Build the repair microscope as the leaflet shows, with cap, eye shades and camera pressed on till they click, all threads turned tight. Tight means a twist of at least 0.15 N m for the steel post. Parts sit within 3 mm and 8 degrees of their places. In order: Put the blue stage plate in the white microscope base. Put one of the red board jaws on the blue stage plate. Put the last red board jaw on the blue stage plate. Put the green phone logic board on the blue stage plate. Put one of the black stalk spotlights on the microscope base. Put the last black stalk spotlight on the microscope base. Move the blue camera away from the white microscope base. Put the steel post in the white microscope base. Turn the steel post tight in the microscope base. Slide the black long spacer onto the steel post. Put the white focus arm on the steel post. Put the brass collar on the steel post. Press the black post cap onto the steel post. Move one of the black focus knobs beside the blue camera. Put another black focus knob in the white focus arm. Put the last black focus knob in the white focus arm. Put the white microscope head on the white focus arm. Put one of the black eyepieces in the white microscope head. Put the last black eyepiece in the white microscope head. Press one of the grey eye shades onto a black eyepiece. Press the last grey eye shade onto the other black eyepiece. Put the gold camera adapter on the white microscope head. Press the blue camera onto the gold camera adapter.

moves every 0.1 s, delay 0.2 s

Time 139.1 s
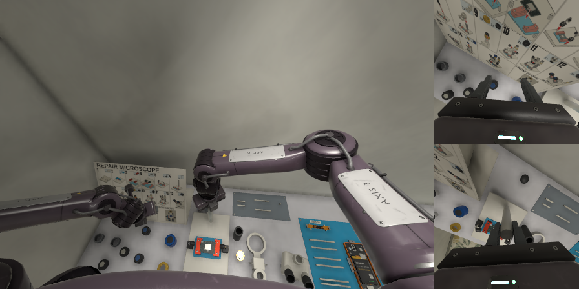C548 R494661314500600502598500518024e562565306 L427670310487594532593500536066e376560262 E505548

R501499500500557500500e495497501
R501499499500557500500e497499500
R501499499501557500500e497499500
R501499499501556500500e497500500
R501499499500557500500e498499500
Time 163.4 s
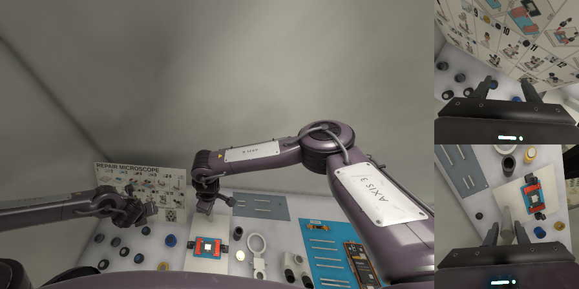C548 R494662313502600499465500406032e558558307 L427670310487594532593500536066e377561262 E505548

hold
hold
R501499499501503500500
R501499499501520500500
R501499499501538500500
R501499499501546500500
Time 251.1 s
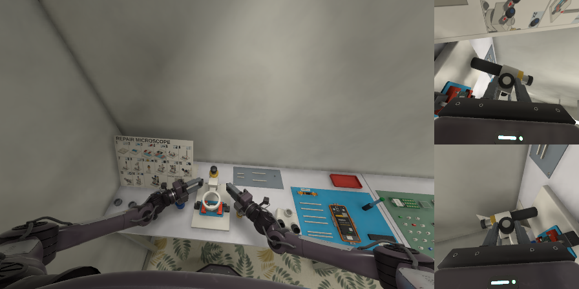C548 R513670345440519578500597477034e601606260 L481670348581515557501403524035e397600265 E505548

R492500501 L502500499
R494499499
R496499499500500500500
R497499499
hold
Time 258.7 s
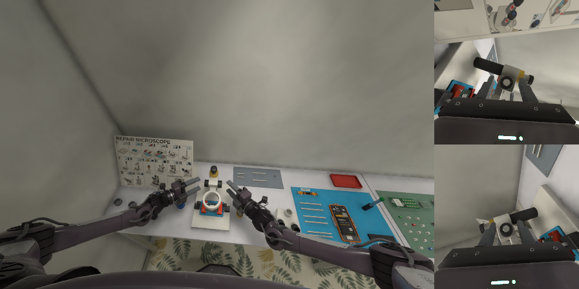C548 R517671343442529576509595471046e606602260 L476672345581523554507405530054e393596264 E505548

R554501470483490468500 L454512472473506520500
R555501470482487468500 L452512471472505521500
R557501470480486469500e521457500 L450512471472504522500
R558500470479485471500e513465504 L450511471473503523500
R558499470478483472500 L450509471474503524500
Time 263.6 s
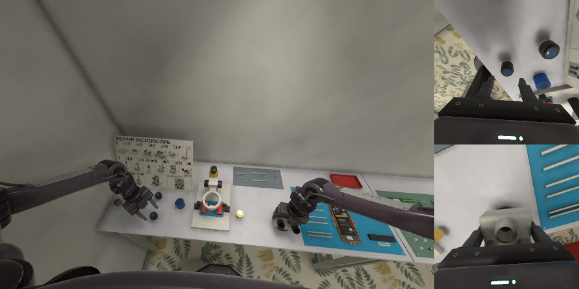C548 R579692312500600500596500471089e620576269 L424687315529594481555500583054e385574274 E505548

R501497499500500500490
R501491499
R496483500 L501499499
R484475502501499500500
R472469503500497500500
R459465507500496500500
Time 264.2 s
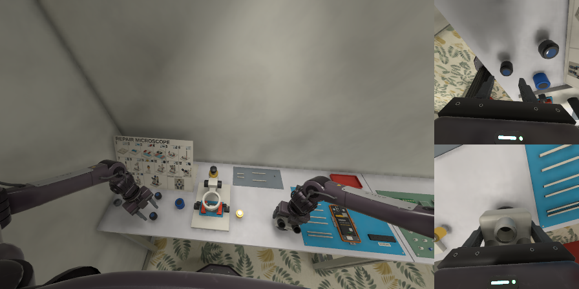C548 R576687312500600500596500471089e620574269 L424687315529594481555500583054e384573273 E505548

R451466508501496500500
R447467509501496500500
R447468509500495500500
R447470509500495501500e468496536
R447472509501495501500e464484540
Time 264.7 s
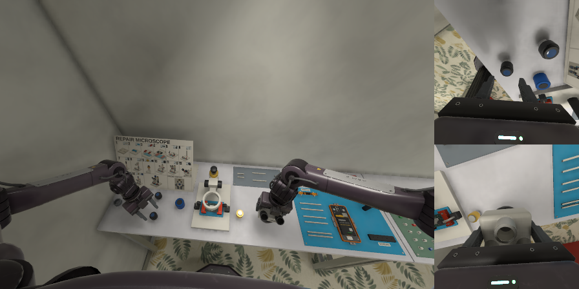C548 R551670316501600500598500479089e611574281 L424687315529594481555500583054e384573273 E505548

R446473509501495500500e457470544
R446474510500496500500e452468540
R446476511500496500500e449475532
R446479511501496500500e449485524
R448482510501496500500e448484519
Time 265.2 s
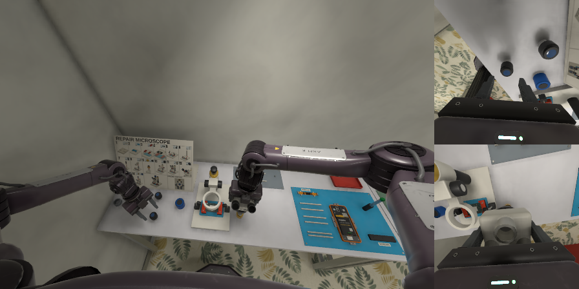C548 R518656322501600501599499488089e587561301 L424687314529594481555500583054e385573273 E505548

R452485509501496501500e450486514
R460488508501496501500e459492508
R471494505e468498504
R483501503
R493506501501499500500
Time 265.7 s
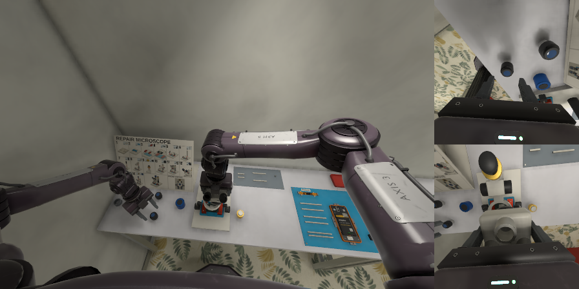C548 R496652326500600502600500494089e564556307 L425687314529594481555500583054e385573273 E505548

R499506499
R501504498500500501500
R502502499
R502500499500500500500
hold
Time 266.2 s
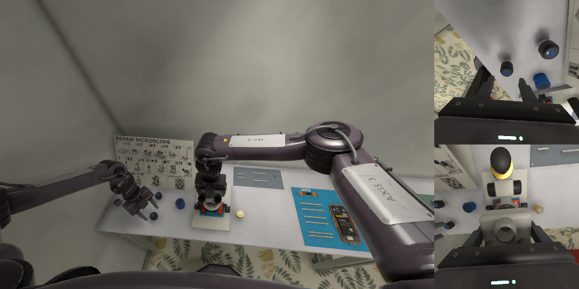C548 R495656326500600502600500495089e561559307 L425687314529594481555500583054e385573273 E505548

hold
hold
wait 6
R501497499
R501499499
R501501498
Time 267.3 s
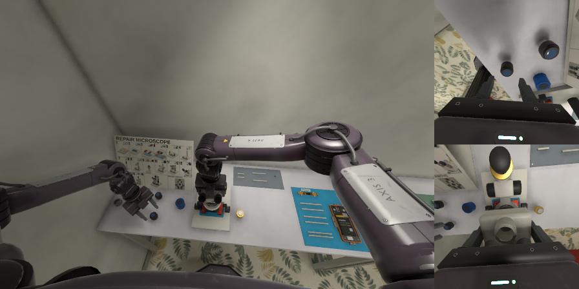C548 R495657326500600502600500495089e561559307 L425687314529594481555500583054e385573273 E505548

R501502498
R501502498
R501501499
R501501499
R501501499
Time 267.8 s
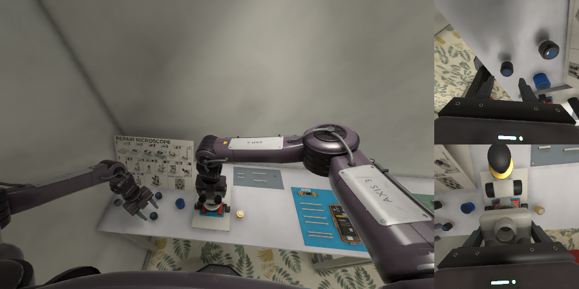C548 R495660326500600502600500495089e560561307 L425687314529594481555500583054e385573273 E505548

R501502499
R500501498
R501502498
R501502498
R501501499
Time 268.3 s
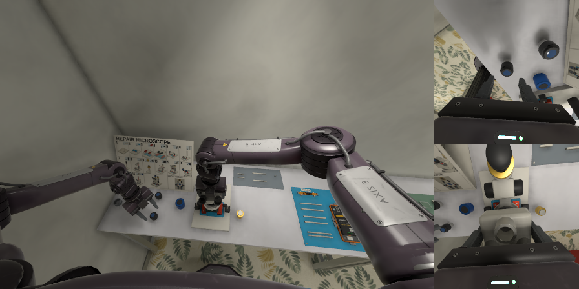C548 R495663326500600502600500495089e560562306 L425687314529594481555500583054e385573273 E505548

R501501499
R501502498
R501502498
R501501499
R501501499
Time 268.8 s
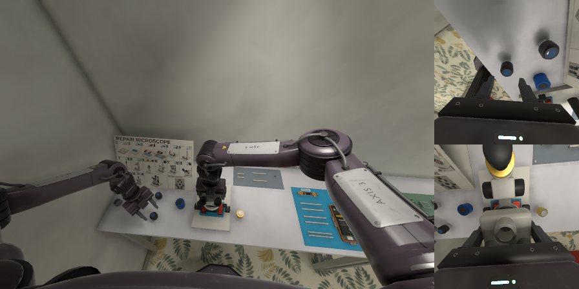C548 R495665326500600502600500495089e559564306 L425687314529594481555500583054e385573273 E505548

R501501499
R501501499
R501502498
R501502498
R501501499
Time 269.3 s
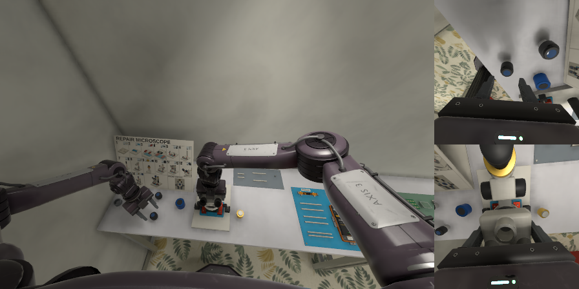C548 R495668327500600502600500495089e558565306 L425687314529594481555500583054e385573273 E505548

R501496498
R501495499
hold
hold
R501496498
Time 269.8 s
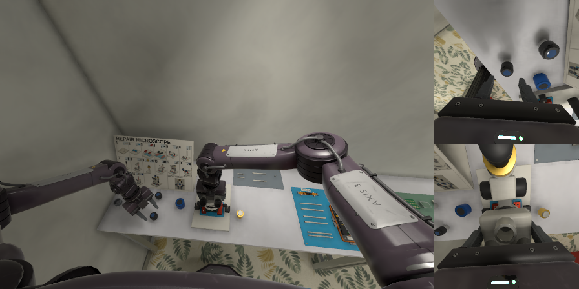C548 R495668326500600501600500495089e558565306 L425687314529594481555500583054e385573273 E505548

hold
R501495499
L501503498
L501509499
L501516499
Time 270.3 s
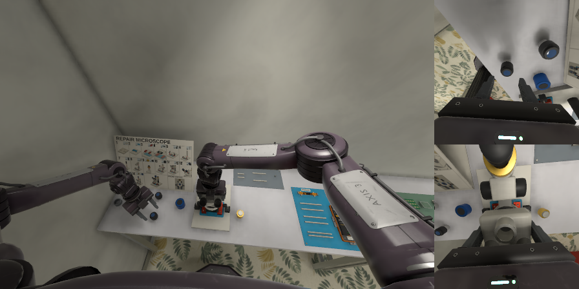C548 R495668327500600502600500495089e558565306 L425688314529594481555500583054e385574273 E505548

L501520499
L501518498
L501513498
L501506499
hold
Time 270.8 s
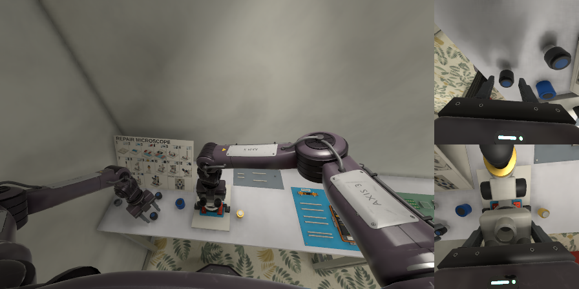C548 R495668327500600502600500495089e558565306 L425697314529594481555500583054e389579276 E505548

hold
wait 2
R501499499501500500520 L501499498500500500460
L501499498500500500460
L501499498500500500460
R502497498
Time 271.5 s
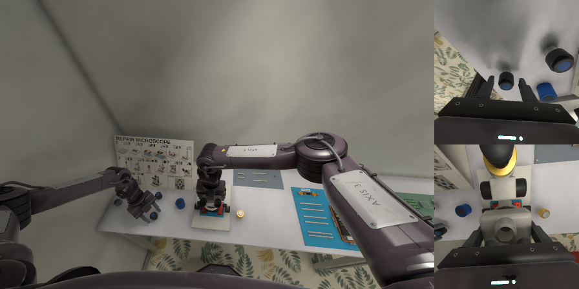C548 R495668327500600502600500495099e558566306 L425697314529594481555500583053e389579276 E505548

L500499499500500500460
L501499499500500500467
L501499499
hold
R501496499 L501495499
R501490499 L501489499
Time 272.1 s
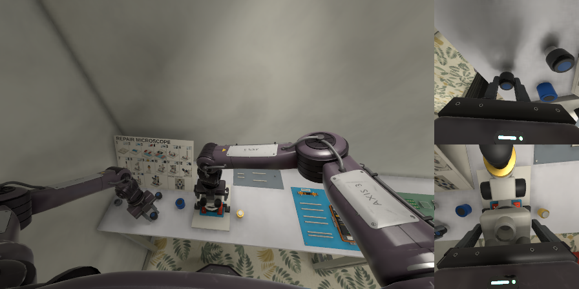C548 R495668327500600502600500495109e558565306 L425698314529594481555500583033e389579276 E505548

R501481498 L506483497502498500500
R501472497 L517478493505494500500
R501466497 L529474488508489499500
R501464497 L540471484510485498500
R509471497499502500500e505475502 L546469483511483497500
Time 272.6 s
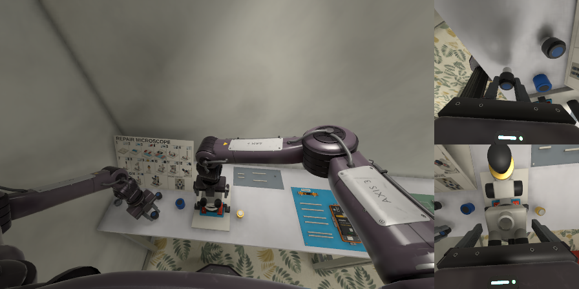C548 R495656326500600503600500495109e561559307 L432688312530595490547494588033e383573269 E505548

R522483497499504500500e515479500 L548467483512483496500
R537493496500507500500e531490497 L548466483512484495500
R551499494500510500500 L549465484511484494500
R558501493500511500500 L550465485511484494500
R559502492500511500500 L550465488511484493500
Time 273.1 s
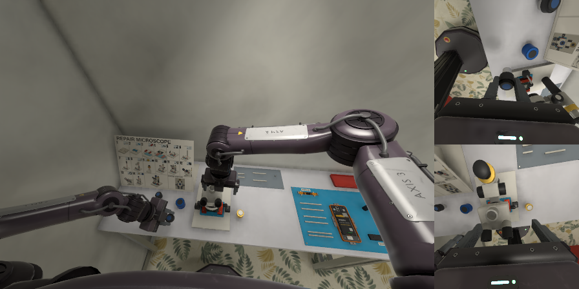C548 R513648325500600502598500482109e576551306 L460668304535590524513470594033e377566258 E505548

R555502492500510500500 L548466491511484492500
R549502493500510499500 L543469494511485491500
R545502494499509499500 L540472497511486491500
R542502495499508500500e530496479 L537475500511487491500e520546497
R541502495500508500500 L534477502510488491500e529555490
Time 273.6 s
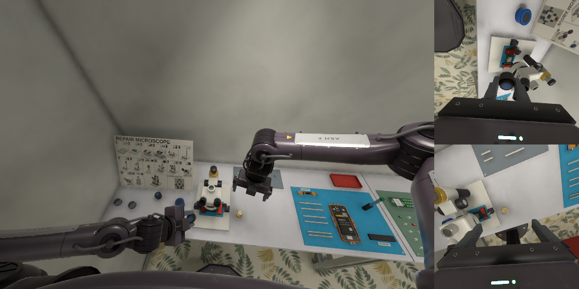C548 R538649323501600502594500466109e600551296 L482653301537579549484453587033e379576258 E505548

R542502494500509500500 L531478503510488492500e537560485
R548503493500510500500 L530480504510488492500e544558487
R554503493500510500500 L528483506510489492500
R557504493500511500500 L520492508507492494500
R557504493500511499500 L510501509504496497500
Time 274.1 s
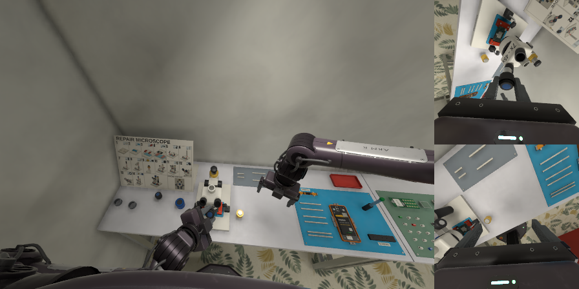C548 R563651321501600501586500450109e617550281 L498642304535563570458444571033e398605252 E505548

R556505493500511499500 L503504508502498499500
R553504494500511499500 L499504506
R549504493500510500500 L498503504
R543504494500509500500 L499502502
R535503495500508499500
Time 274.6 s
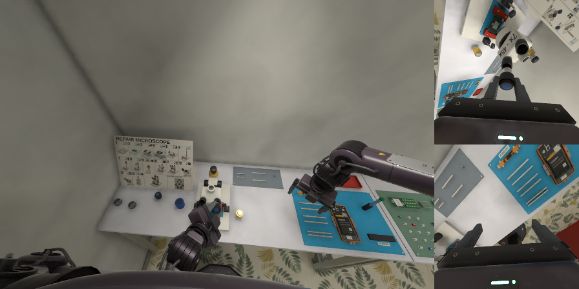C548 R594654318501600501574500433109e628551262 L501644308533559573453443568033e402608252 E505548

R527502496500506499500
R517501497
R509500498500502500500
R503499499
R500499499
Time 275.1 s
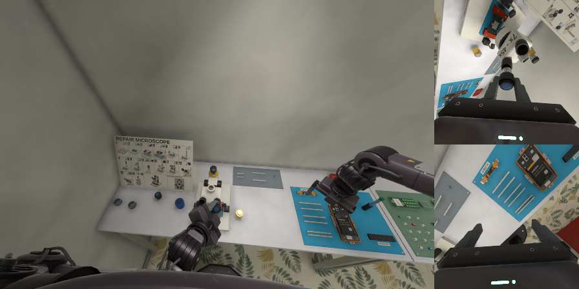C548 R607655317501600501567500426109e630551256 L501644308533559573453443568033e402608253 E505548

hold
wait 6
R498499499 L498500499
R497499499 L497500498
hold
hold
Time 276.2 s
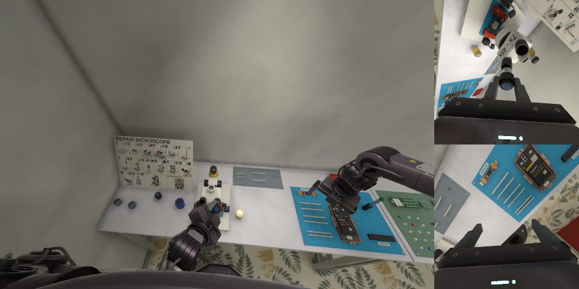C548 R607655317501600501567500426109e630551256 L500645308533559573453443568033e401608253 E505548

hold
L500500499501500499500
L500501499505501499500
L499502499509501499500
L499503499511500499500
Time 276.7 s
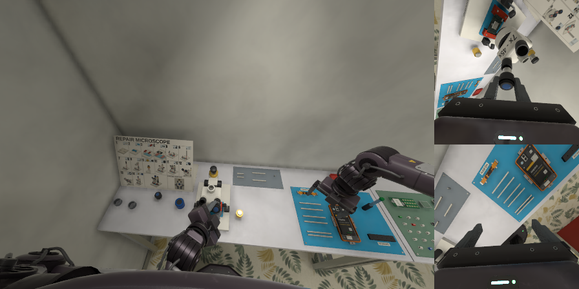C548 R607655317501600501567500426109e630551256 L501645308534557575453441566033e401608252 E505548

L499503500510500499500
L499503501507500499500
L499502501504500499500
L499501501
L499501501
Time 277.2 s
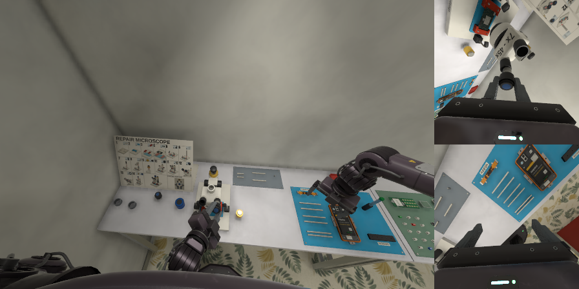C547 R607655317501600501567500426109e630551256 L501647309535544582453433557033e402609251 E505548

L498502500
L498503499
L498504497
L499502496
L499502495499500501500
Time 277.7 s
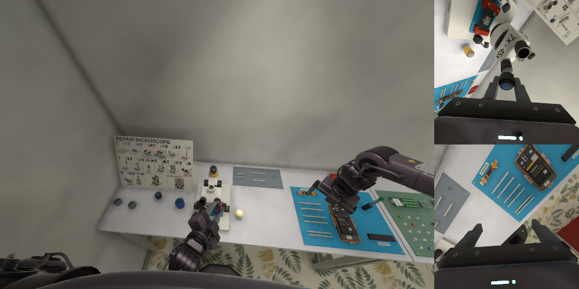C548 R607656317501600501567500426109e630551256 L500648309535544583452432556033e402609250 E505548

L498503495497500501500
L499503497494500501500
L499502500492500501500
L499500502492500501500e496496510
L499500502492500500500
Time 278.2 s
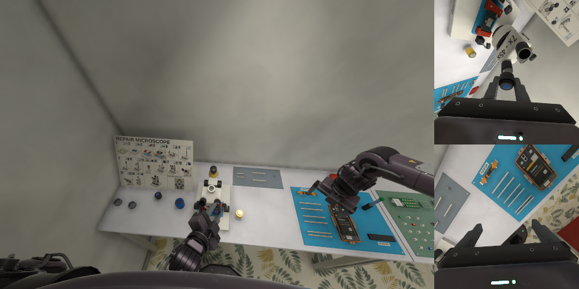C547 R607655317501600501567500426109e630551256 L501648309534549580453435560033e402609251 E505548

L499500501493501500500
L499499501494501501500
L499500502496500501500
L499501503
L499502504
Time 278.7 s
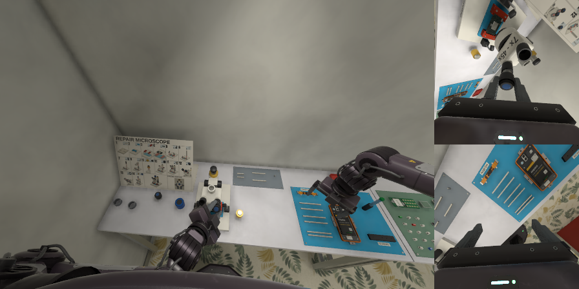C548 R607655317501600501567500426109e630551256 L501648310534558574454442567033e401607254 E505548

L499502503
L499503503
L499503503500500500500
L499503503
L499503503
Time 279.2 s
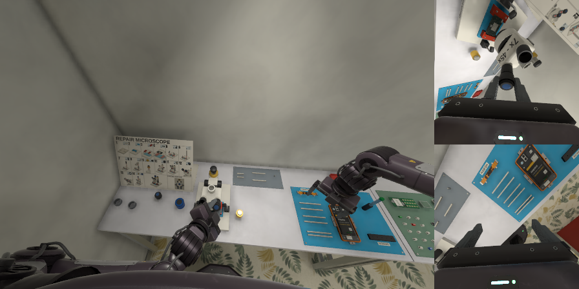C548 R607655317501600501567500426109e630551256 L501651313534559573454443568033e400607255 E505548

hold
hold
hold
L499500500
hold
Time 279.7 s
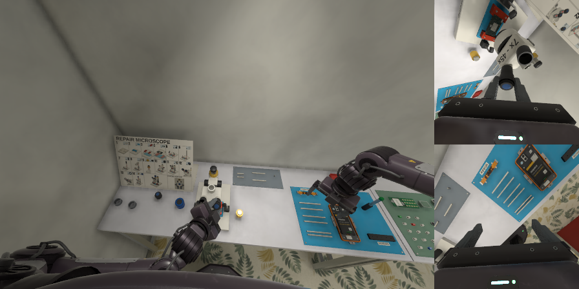C547 R607655318501600501567500426109e630551257 L501651313534559573454443568033e400606256 E505548

hold
hold
L499500500500500500521
hold
hold
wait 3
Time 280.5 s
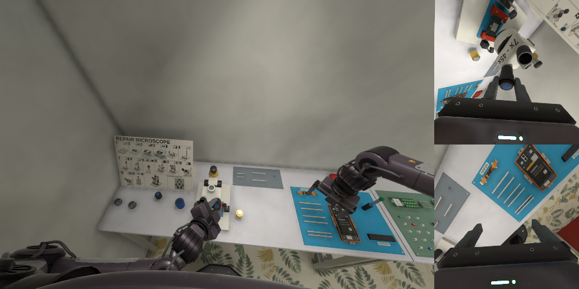C547 R607655317501600501567500426109e630551256 L501651313534559573454443568048e400607256 E505548

hold
L498496495
L498492492
L498486487
L498481482
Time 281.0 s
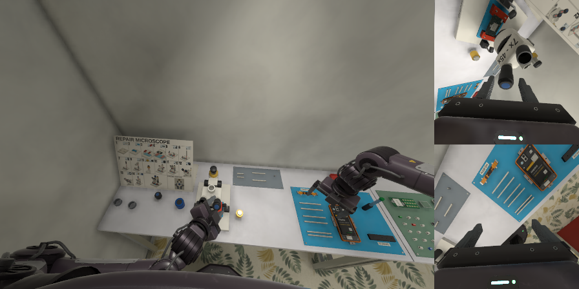C548 R607655317501600501567500426109e630551256 L501649311534559573454443568054e400607255 E505548

L497485486
L496495494
L481504502498498499500
L463511508496497498500
L451516513493497497500
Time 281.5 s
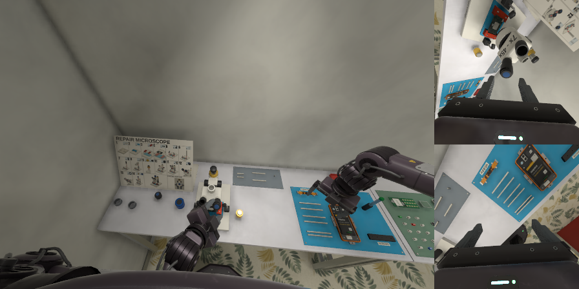C547 R607656317501600501567500426109e630551257 L497645308534560573453444568054e397605253 E505548

L446520516491496497500
L446522517489495497500
L447523518488494497500
L448523520486492497500
L449525521484491497500
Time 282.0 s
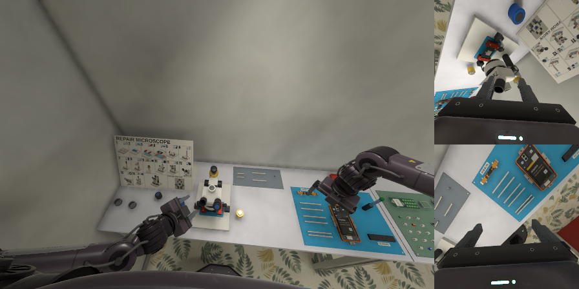C548 R607655317502600501567500426109e631551256 L466657317531571563443461572054e378577253 E505548

L450525523484490497500
L450526524483490497500
L452527524483489498500
R499499499 L454527525483488499500e506509516
L459526525484488499500
